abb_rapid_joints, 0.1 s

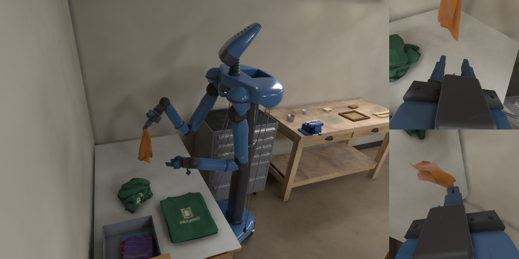R joints -10 26 125 -6 -112 -84, 595 -150 367, 62 1 -78, 78 -1 62, 2. L joints -8 -17 116 51 -54 -57, 454 23 158, 57 -72 -41, -78 -62 0, 40. Torso joints 748. Base. Camera 669 1450 1206, -23 -85 -48, -97 25 3
T_ROB_R: MoveAbsJ [-9.7,26.1,124.6,-6.2,-112.3,-84.1], vmax, fine, tool0;
T_ROB_R: g_MoveTo 2.1;
T_ROB_L: MoveAbsJ [-7.6,-17.0,116.3,51.3,-54.3,-57.4], vmax, fine, tool0;
T_ROB_L: g_MoveTo 40.2;
Set_torso [748.2];
Set_base [0.0,0.0,0.0];

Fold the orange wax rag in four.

T_ROB_R: MoveAbsJ [-9.7,26.1,124.6,-6.1,-112.3,-84.2], vmax, fine, tool0;
T_ROB_R: g_MoveTo 3.1;
Set_base [0.1,-0.2,0.0];
